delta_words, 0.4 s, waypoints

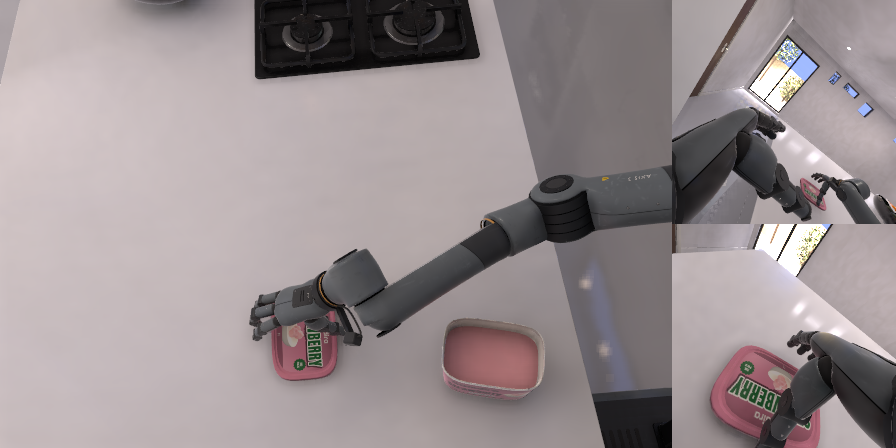R -143 1138 421, -2 100 -2, -100 -2 4, 96, tips 17 -30 113, 31 122 113, 6 123 114, -20 123 111. L 217 892 38, -52 19 83, 85 4 53, 96, tips 17 13 122, 29 -106 124, 6 -107 125, -18 -107 121. Camera 1166, -6 87 49, 100 7 0

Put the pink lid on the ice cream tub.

R down 11 tipaway 0t500500500i500500500m500499501r500500500 L right 0
